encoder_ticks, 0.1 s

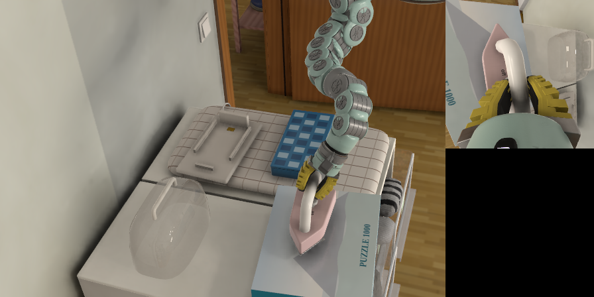R joints -93 4 34 21 -147 34 32, 539 281 239, 54 -7 -84, 63 -62 46, 21. Torso joints 871. Camera 1145 1253 1329, -29 -71 -64, -89 44 -10
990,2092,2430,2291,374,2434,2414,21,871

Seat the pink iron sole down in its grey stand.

1197,2074,2435,2344,412,2434,2382,2,871
